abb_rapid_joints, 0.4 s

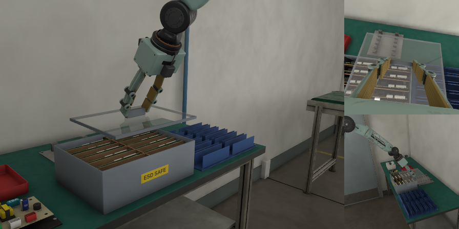R joints -10 39 96 -23 13 30, 1007 140 940, 54 0 -84, 1 -100 1, 79. Torso joints 24. Base. Camera 229 761 1160, 68 -69 -24, -71 -71 2
MoveAbsJ [-10.0,39.1,96.4,-23.5,13.3,30.4], vmax, fine, tool0;
g_MoveTo 79.1;
Set_torso [24.4];
Set_base [0.0,0.0,0.0];

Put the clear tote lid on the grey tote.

MoveAbsJ [-16.2,36.0,103.2,-40.3,12.6,52.2], vmax, fine, tool0;
g_MoveTo 70.4;
Set_base [0.1,0.0,0.0];
